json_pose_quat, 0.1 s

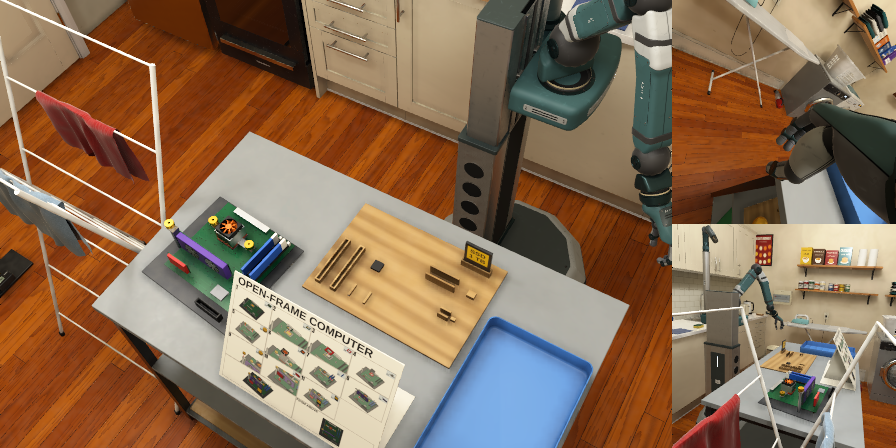R 426 -279 126, 0 0 -100, 78 -63 0, 29, tips 15 25 125, 21 69 125, 4 69 125. Base. Camera 384 -1338 1547, -37 44 -82, 84 54 -9
{"arm": {"position": [0.426, -0.279, 0.126], "rotation": [0.002, 0.902, 0.431, -0.001], "gripper": 0.029, "thumb": [0.015, 0.025, 0.125], "index": [0.021, 0.069, 0.125], "middle": [0.004, 0.069, 0.125]}, "base": [0.000, 0.000, 0.000]}

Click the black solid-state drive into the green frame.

{"arm": {"position": [0.389, -0.321, 0.127], "rotation": [0.002, 0.927, 0.375, -0.001], "gripper": 0.030, "thumb": [0.015, 0.024, 0.124], "middle": [0.004, 0.070, 0.125]}}
